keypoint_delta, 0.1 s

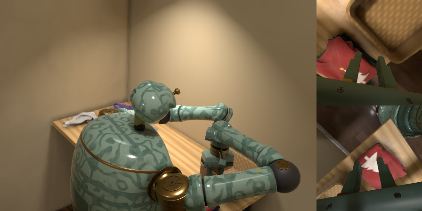R 258 784 1042, -2 100 0, -98 -2 -20, 30. L 312 831 1296, 0 100 0, 94 0 -34, 30. Base. Camera 1041, 2 42 91, 100 -6 0

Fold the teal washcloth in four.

R499500501501500500501500500 L499500501501500500501500500 B496522504
